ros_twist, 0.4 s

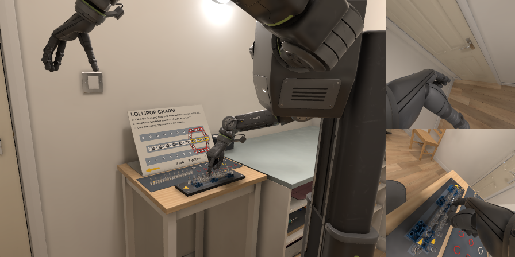R 213 -381 36, -7 -5 -100, 77 64 -8, 0, tips 27 66 79, 24 93 101, 5 34 54, -8 32 49, -18 32 46. L 565 72 462, 0 0 -100, -100 0 0, 81, tips 13 10 103, 18 -89 104, 3 -89 105, -11 -90 102, -24 -88 86. Base. Camera 238 682 466, 7 -97 -23, -100 -8 1

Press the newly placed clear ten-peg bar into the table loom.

right_twist: {linear: {x: 0.002, y: -0.001, z: 0.032}, angular: {x: 0.00, y: 0.00, z: 0.00}}
right_gripper: {position: 0.000}
right_thumb: {thumb_x: 0.000, thumb_y: 0.000, thumb_z: 0.000}
right_index: {index_x: 0.000, index_y: 0.000, index_z: 0.000}
right_middle: {middle_x: 0.000, middle_y: 0.000, middle_z: 0.000}
right_ring: {ring_x: 0.000, ring_y: 0.000, ring_z: 0.000}
right_little: {little_x: 0.000, little_y: 0.000, little_z: 0.000}
left_twist: {linear: {x: 0.002, y: -0.001, z: -0.001}, angular: {x: 0.00, y: 0.00, z: 0.00}}
left_gripper: {position: 0.081}
left_thumb: {thumb_x: 0.000, thumb_y: 0.000, thumb_z: 0.000}
left_index: {index_x: 0.000, index_y: 0.000, index_z: 0.000}
left_middle: {middle_x: 0.000, middle_y: 0.000, middle_z: 0.000}
left_ring: {ring_x: 0.000, ring_y: 0.000, ring_z: 0.000}
left_little: {little_x: 0.000, little_y: 0.000, little_z: 0.000}
cmd_vel: {linear: {x: 0.000, y: 0.000}, angular: {z: 0.002}}
